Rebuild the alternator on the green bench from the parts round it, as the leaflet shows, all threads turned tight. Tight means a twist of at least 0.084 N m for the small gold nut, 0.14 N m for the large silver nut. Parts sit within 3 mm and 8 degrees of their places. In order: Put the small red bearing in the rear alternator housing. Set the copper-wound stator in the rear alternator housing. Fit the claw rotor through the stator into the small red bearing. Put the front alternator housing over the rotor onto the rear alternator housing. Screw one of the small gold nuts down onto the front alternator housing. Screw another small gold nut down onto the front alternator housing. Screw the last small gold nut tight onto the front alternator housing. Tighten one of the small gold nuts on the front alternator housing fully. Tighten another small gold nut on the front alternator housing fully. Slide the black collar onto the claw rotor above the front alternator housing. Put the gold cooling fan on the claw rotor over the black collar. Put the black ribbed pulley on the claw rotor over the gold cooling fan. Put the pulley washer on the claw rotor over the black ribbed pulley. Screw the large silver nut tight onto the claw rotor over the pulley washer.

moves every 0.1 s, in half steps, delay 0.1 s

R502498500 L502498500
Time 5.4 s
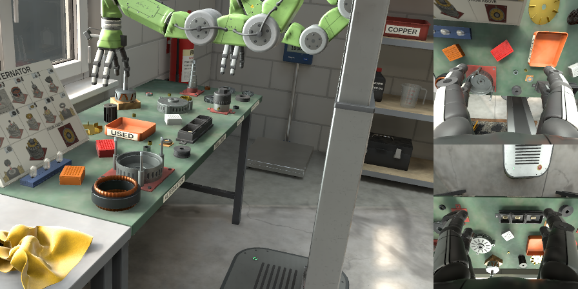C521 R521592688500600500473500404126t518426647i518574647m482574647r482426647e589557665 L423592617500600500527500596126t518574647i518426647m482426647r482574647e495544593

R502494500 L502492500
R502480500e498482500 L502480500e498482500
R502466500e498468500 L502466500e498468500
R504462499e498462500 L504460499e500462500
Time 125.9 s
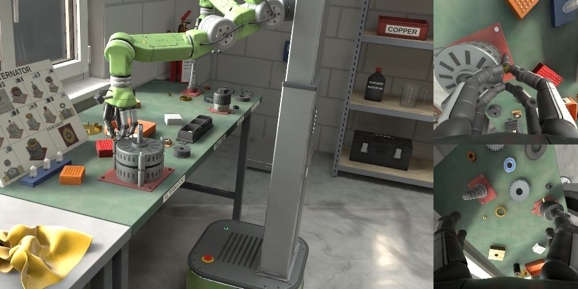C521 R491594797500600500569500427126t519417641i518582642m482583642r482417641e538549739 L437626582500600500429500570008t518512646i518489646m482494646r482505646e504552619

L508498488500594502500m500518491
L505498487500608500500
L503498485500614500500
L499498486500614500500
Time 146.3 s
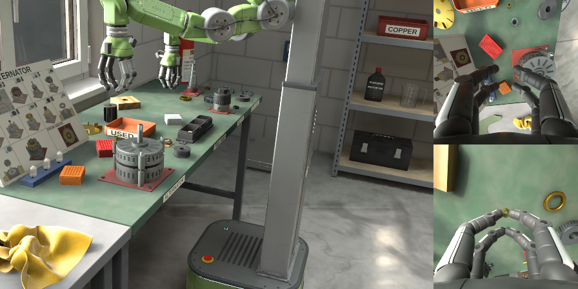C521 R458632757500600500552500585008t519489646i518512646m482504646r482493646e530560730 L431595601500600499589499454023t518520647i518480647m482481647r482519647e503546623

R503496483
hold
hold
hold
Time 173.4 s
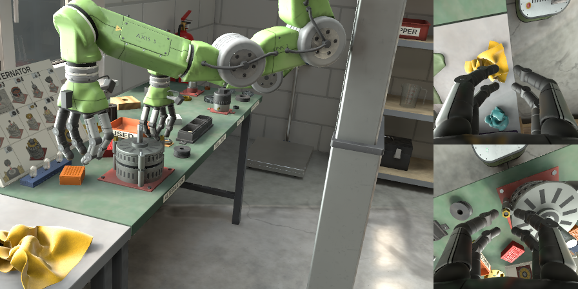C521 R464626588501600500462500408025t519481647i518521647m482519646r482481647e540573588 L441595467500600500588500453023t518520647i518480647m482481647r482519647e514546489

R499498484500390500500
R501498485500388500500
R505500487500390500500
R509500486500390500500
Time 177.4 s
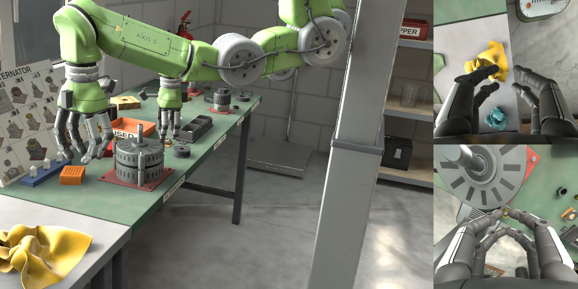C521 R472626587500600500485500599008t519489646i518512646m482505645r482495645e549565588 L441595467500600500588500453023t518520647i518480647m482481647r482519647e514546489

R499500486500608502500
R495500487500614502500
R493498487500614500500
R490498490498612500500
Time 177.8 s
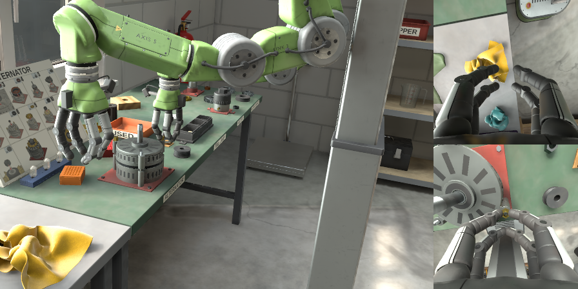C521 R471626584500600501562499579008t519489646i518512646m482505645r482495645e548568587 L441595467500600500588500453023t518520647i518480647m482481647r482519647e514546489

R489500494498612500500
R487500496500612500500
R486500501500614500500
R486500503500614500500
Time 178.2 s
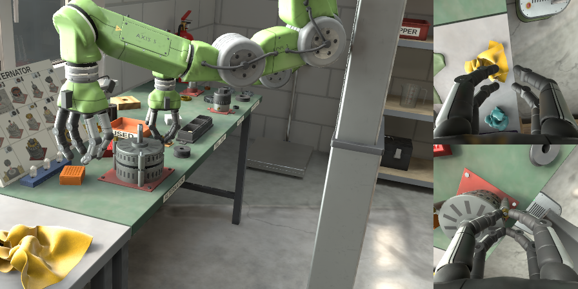C521 R468626582500600500600500505008t518489646i518512646m482505645r482495645e544570587 L441595467500600500588500453023t518520647i518480647m482481647r482519647e514546489

R487500507500614500500
R490500510500612500500
R493500514500612500500
R495500515500612500500
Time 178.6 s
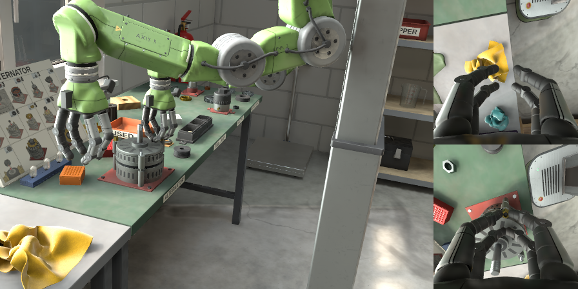C521 R465626584500600500569500428008t518489646i518512646m482505645r482495645e541572587 L441595467500600500588500453023t518520647i518480647m482481647r482519647e514546489

R497500517500614500500
R502500518500614500500
R506500517500612500500
R507500517500612500500
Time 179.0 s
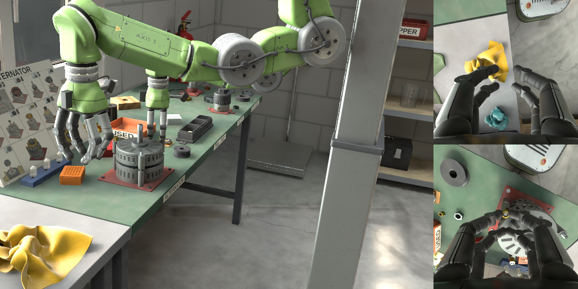C521 R464626587500600500490500400008t518489646i518512646m482505645r482495645e540574588 L441595467500600500588500453023t518520647i518480647m482481647r482519647e514546489

R511500516500612500500
R515500513500612500500
R516500511500612500500
R518500509500614500500
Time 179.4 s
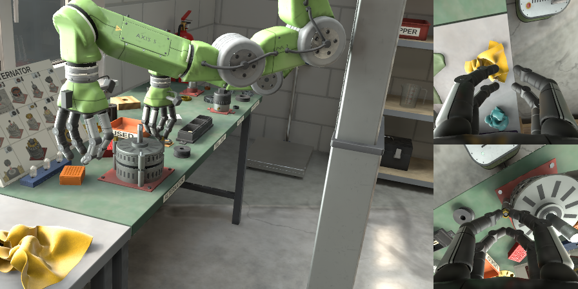C521 R465626590500600500419500442008t518489646i518512646m482505645r482495645e542576588 L441595467500600500588500453023t518520647i518480647m482481647r482519647e514546489

R519500504500604500500
R516500501500584500500
R510500500500556500500
R506500501500524500500
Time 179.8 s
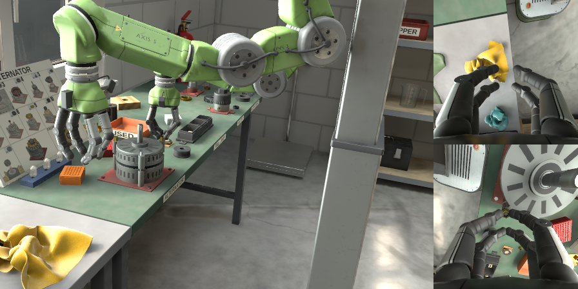C521 R468626591500600500400500509008t518489646i518512646m482505645r482495645e544578588 L441595467500600500588500453023t518520647i518480647m482481647r482519647e514546489

hold
hold
Rt500510496i500485494m500488494r500513494
R502500500500498500500t500504498i500495498m500496498r500504498
R502500500500494500500t500499500i500501500m500501500r500499500
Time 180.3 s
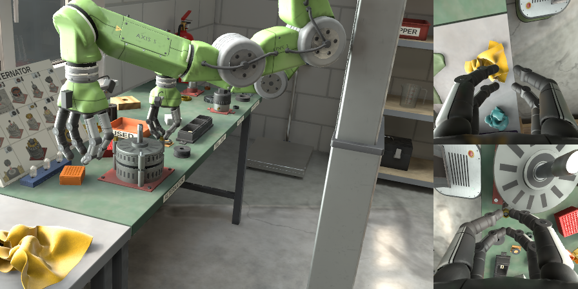C521 R469626591500600500401500515008t519489646i518513647m482506645r482495645e544578588 L441595467500600500588500453023t518520647i518480647m482481647r482519647e514546489

R500500500500486500500i500501500m500501500r500499500
R496500501500460500500t500498500i500501500m500502500r500498500
R492500500500430500500t500497500i500501500m500502500r500498500
R489498498500410500500t500494500i500505499m500507500r500493500
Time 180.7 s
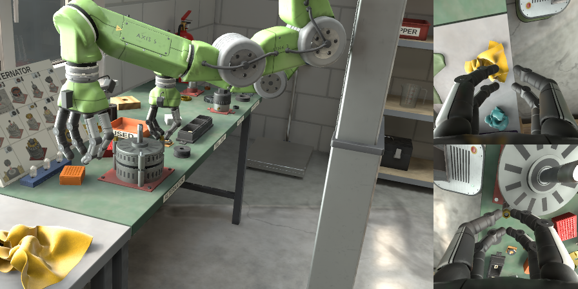C521 R468626591500600500400500492013t519487646i518515647m482508646r482492646e543577588 L441595467500600500588500453023t518520647i518480647m482481647r482519647e514546489

R489498494500398500500t500494500i500507499m500510500r500490500
R488498492500394502500m500509501r500490501
R490498490500396502500i500501500m500507501
R494500489500396500500
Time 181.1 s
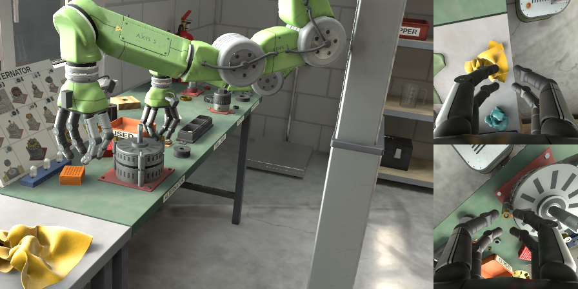C521 R465626589500600500434500425025t519481646i518521646m482517646r482483646e541575588 L441595467500600500588500453023t518520647i518480647m482481647r482519647e514546489

R496500489500394500500
R499498486500396500500
R503498483500396500500
R505498485500394500500
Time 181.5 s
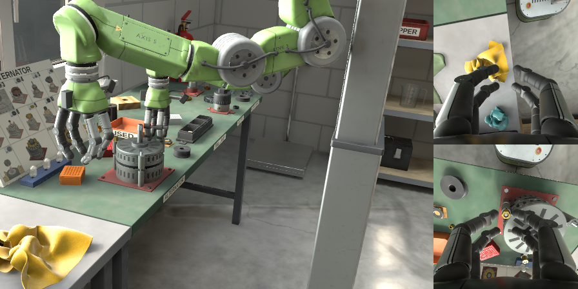C521 R464626586500600500507500400023t519481646i518520646m482519646r482481647e540574587 L441595467500600500588499453023t518520647i518480647m482481647r482519647e514546489

R507498486500394500500
R512500489500396500500
R513500491500396500500
R515498493500396500500
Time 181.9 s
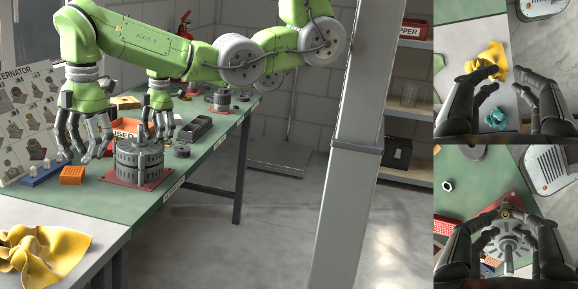C521 R465627583501600500577500436023t519481646i518520646m482519646r482481647e542572587 L441595467500600500588500453023t518520647i518480647m482481647r482519647e514546489

R515498495498396500500
R518500498498396500500
R518500500500394500500
R517498503500394500500
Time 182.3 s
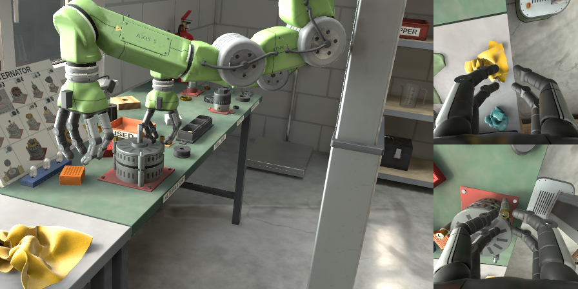C521 R468626582500600500599500511023t519481646i518520646m482519646r482481647e545571587 L441595467500600500588499453023t518520647i518480647m482481647r482519647e514546489

R516498507500398500500
R512500508500412500500
R509500506500434500500
R505500505500462502500
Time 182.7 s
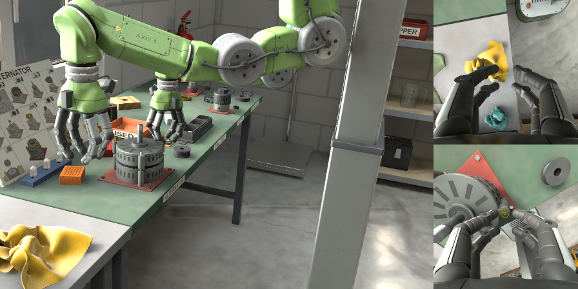C521 R471626583500600500569500573023t519481646i518520646m482519646r482481647e548569587 L441595467500600500588500453023t518520647i518480647m482481647r482519647e514546489

hold
R502498502
Re498486498
hold
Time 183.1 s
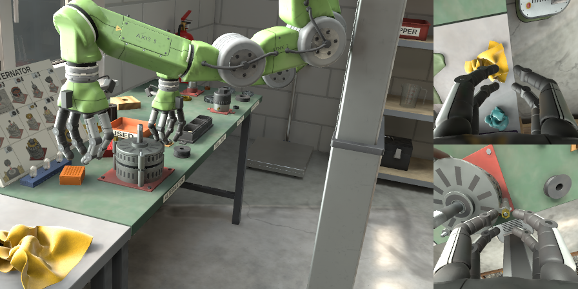C521 R471626584500600500560500580023t519481646i518520646m482519646r482481647e548569587 L441595467500600500588500453023t518520647i518480647m482481647r482519647e514546489

hold
R502498500500500500500t500502500i500498500m500498500r500503500
Rt500504500i500496500m500496500r500505500
Rm500495500
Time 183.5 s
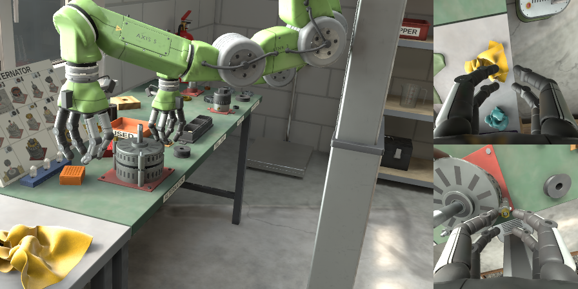C521 R471626584500600500561500580020t519482646i518518646m482518646r482483647e548568587 L441595467500600500588500453023t518520647i518480647m482481647r482519647e514546489

Rt500504500i500496500m500495500r500505500
Rt500504500i500496500m500495500r500505500
Rt500504500i500496500m500495500r500505500
Rt500504500i500496500m500495500r500505500
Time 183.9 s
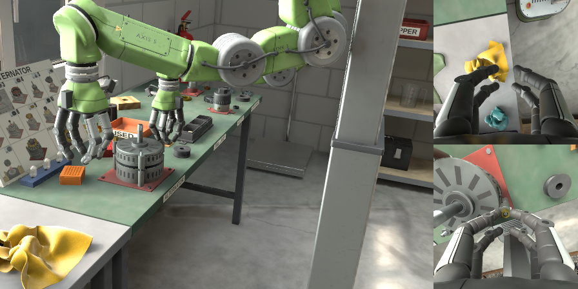C521 R471626584500600500561500580012t519487646i518514646m482512647r482489647e548568587 L441595467500600500588500453023t518520647i518480647m482481647r482519647e514546489

Rt500499500i500501500m500495500r500505500
Ri500501500m500495500r500505500
R502500502m500495500r500505500
Rt500503499i500495498m500497498r500504498
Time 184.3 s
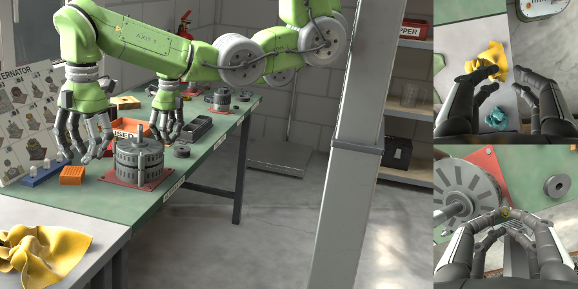C521 R471626584500600500561500580013t519486646i518515647m482507647r482494647e548568587 L441595467500600500588500453023t518520647i518480647m482481647r482519647e514546489

Rt500509497i500488495m500490494r500511494
Rt500514495i500481492m500483491r500517490
Rt500514494i500481492m500482491r500518490
R500498500500504500500
R500498498500528500500
R497498495498558500500
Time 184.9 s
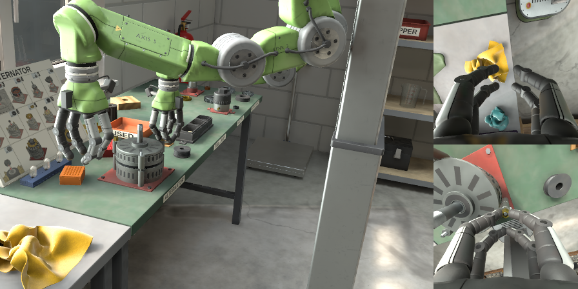C521 R471626584500600500564500577008t518488646i518512646m482506645r482495646e548569587 L441595467500600500588500453023t518520647i518480647m482481647r482519647e514546489

R491498494498584500500
R489498494500602500500
R487498496500610500500
R486498501500612500500
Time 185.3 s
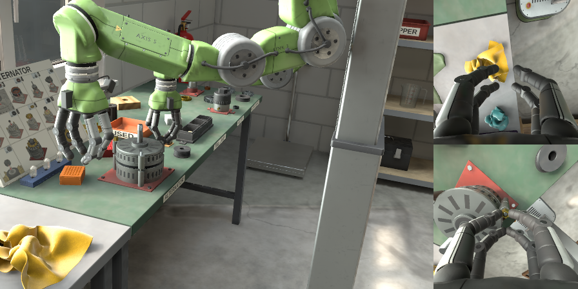C521 R469626582500600500598500521008t518488646i518512646m482506645r482495646e545571587 L441595467500600500588500453023t518520647i518480647m482481647r482519647e514546489

R487498505500612500500
R489498506500612500500
R490498510500612500500
R492498512500612500500
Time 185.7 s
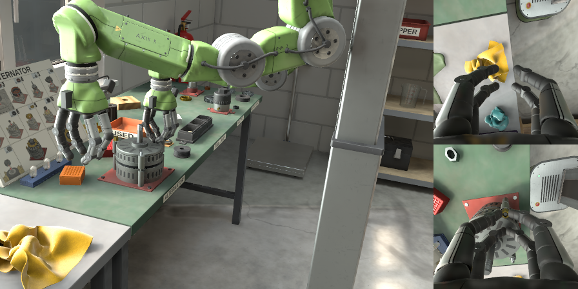C521 R465626583500600500580500440008t518488646i518512646m482506645r482495646e542572587 L441595467500600500588499453023t518520647i518480647m482481647r482519647e514546489

R497498515500610500500
R499498516500612500500
R501498516500612500500
R505498515500612500500
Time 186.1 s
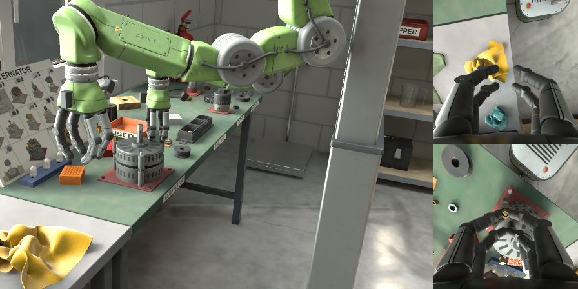C521 R463626586500600500508500400008t518488646i518512646m482506645r482495646e540574588 L441595467500600500588499453023t518520647i518480647m482481647r482519647e514546489

R509498514500612500500
R513498514500612500500
R515498511500610500500
R516498509500610500500
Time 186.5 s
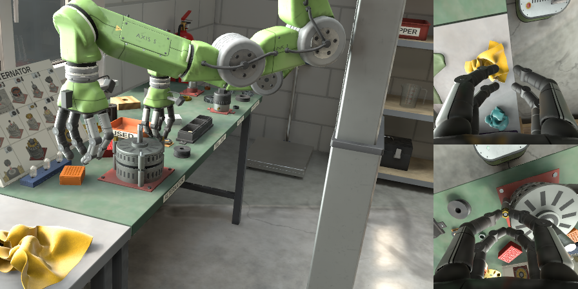C521 R465626589500600500430500428008t518488646i518512646m482506645r482495646e542576588 L441595467500600500588499453023t518520647i518480647m482481647r482519647e514546489

R520498506498612500500
R519498502498610500500
R516498499500592498500
R514498497500570500500
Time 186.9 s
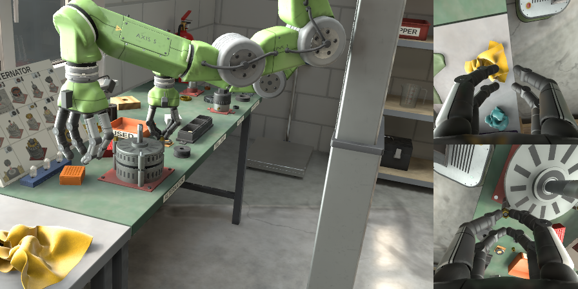C521 R468627591500600500400500502008t518488646i518512646m482506645r482495646e544578588 L441594467500600500588499453023t518520647i518480647m482481647r482519647e514546489

R508498498500540500500
hold
R502498500498502500500
hold
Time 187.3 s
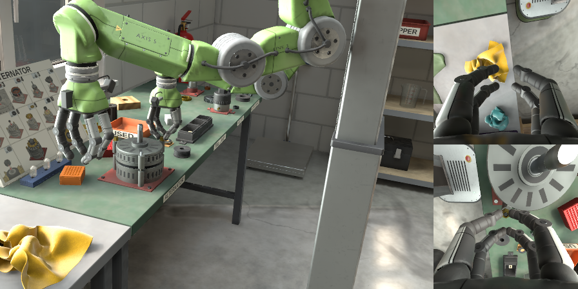C521 R469627591500600501404500527008t518488646i518512646m482506645r482495646e545578588 L441595467500600500588500453023t518520647i518480647m482481647r482519647e514546489

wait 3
Rt500507497i500490496m500491496r500509496
Rt500501500i500499500m500499500r500501500
Rt500499500i500501500m500501500r500499500
Rt500498500i500502500m500502500r500499500
Rt500498499m500502499r500498499
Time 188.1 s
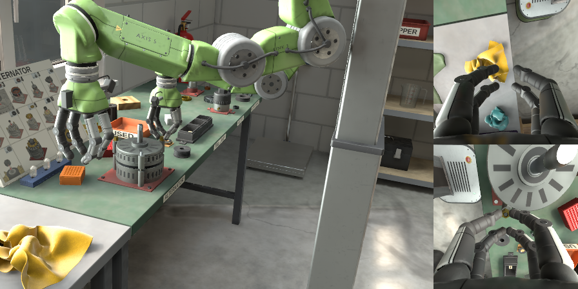C521 R469626591500600500404500528012t518486647i518514647m482508646r482493646e545578588 L441595467500600500588500453023t518520647i518480647m482481647r482519647e514546489

Rt500498500i500502500m500502500r500498500
Rt500494500i500506500m500509500r500489500
Rt500495501m500510501r500489501
Rt500497500i500503500r500490501
Ri500501500
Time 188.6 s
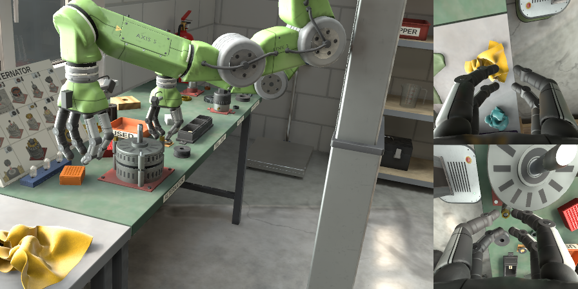C521 R469626590500600500404500528022t518481647i518519647m482516646r482484646e545578588 L441595467500600500588500453023t518520647i518480647m482481647r482519647e514546489

hold
R502498500m500501500
R502492500
R502486500
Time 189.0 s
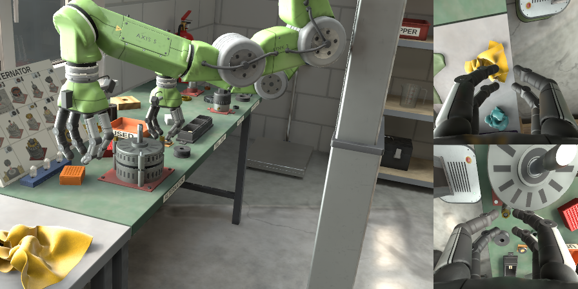C521 R469626590500600500404500527022t518481646i518519647m482519646r482481647e545578588 L441595467500600500588500453023t518520647i518480647m482481647r482519647e514546489

R502480502
R502474502
R502472500
R504478499
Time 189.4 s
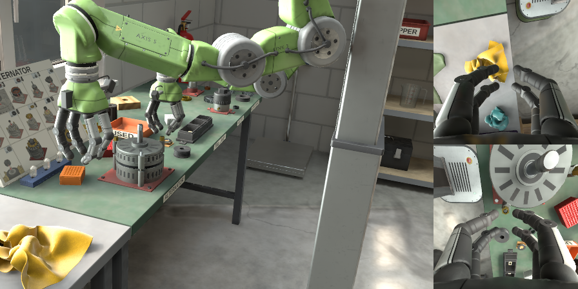C521 R469621590500600500404500528022t518481646i518519647m482519646r482481647e544577588 L441595467500600500588500453023t518520647i518480647m482481647r482519647e514546489

R502486502
R502494502
hold
R502498500
hold
R500498502500496500500t500497500i500502500m500502500r500497500
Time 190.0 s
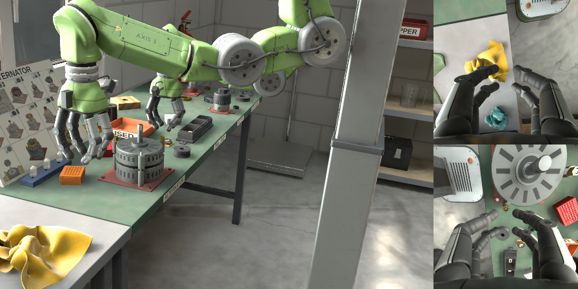C521 R469619590500600500404500528022t518481646i518519647m482519646r482481647e543577588 L441595467500600500588500453023t518520647i518480647m482481647r482519647e514546489

R499500506500488500500
R496500513500474500500m500502500
R494498520502456500500
R493498526502442500500
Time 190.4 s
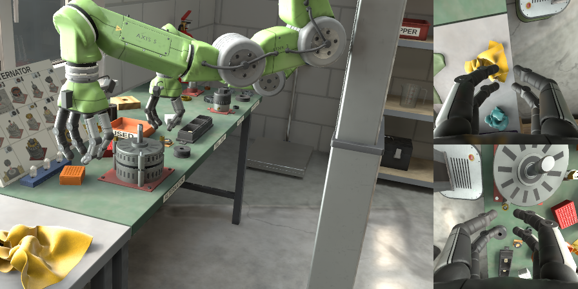C521 R468619592500600500401500513027t518478646i518521647m482521646r482478647e542576589 L441595467500600500588500453023t518520647i518480647m482481647r482519647e514546489

R490500533500432502500
R489504535500428500500
R488504533500426500500
R488508533500424500500
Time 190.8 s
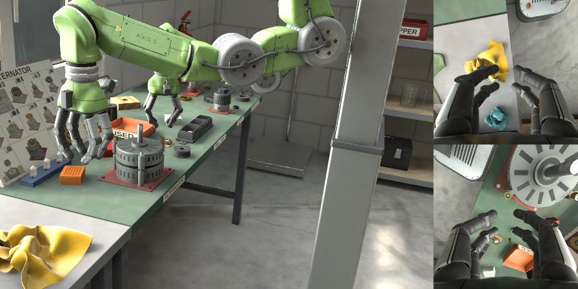C521 R465619599500600500408500462027t518478646i518521647m482521646r482478647e540574591 L441595467500600500588500453023t518520647i518480647m482481647r482519647e514546489

R488512533500424500500e490486510 Le498502500
R488514533500424502500
R489514535500424502500
R489516535500426500500
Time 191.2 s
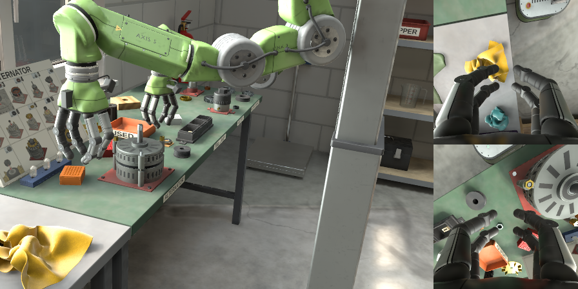C521 R462623606500600500444500417027t518478646i518521647m482521646r482478647e537572593 L441595467500600500588499453023t518520647i518480647m482481647r482519647e514547489

R486514533500424500500
R488514533500424502500
R488514533500424502500
R489514535500424502500
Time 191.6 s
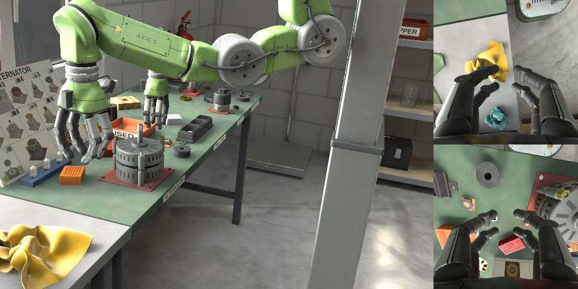C521 R459626614500600499499499400027t518478646i518521647m482521646r482478647e533570596 L441595467500600500588499453023t518520647i518480647m482481647r482519647e514547489

R488514533500424502500
R488516533502426500500
R488514533502426500500
R489514535500424502500
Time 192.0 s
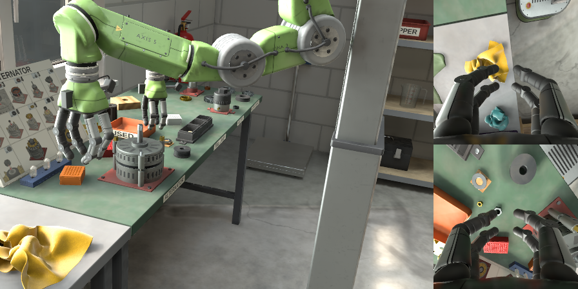C521 R456630621501600500553499415027t518478646i518521647m482521646r482478647e529568599 L441594467500600500588500453023t518520647i518480647m482481647r482519647e514547489

R488514533500424502500
R488514533500426502500
R488518533500428502500
R491520528500438500500
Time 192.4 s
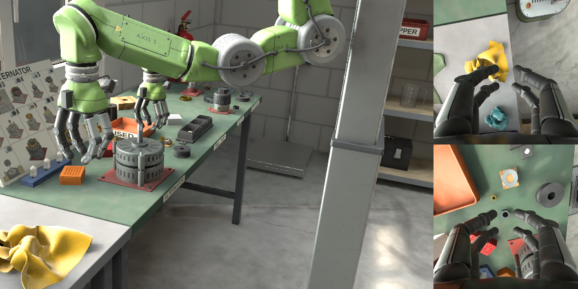C521 R453633629500600499591500458027t518478646i518521647m482521646r482478647e525566603 L441595467500600500588500453023t518520647i518480647m482481647r482519647e514547489

R492522522502452500500
R495522513500468502500
R499518506500484502500
R502510502500494502500
